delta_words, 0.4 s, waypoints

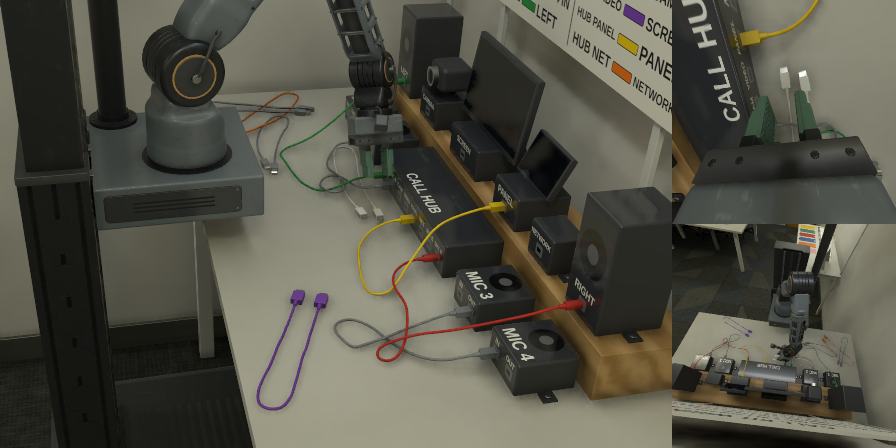R 113 800 1540, 10 92 -37, -96 0 -26, 28. Base. Camera 889, 2 51 86, 100 -4 0

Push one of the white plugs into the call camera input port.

R left 11 down 15 near 4 ccw 3 close 5 B500500500
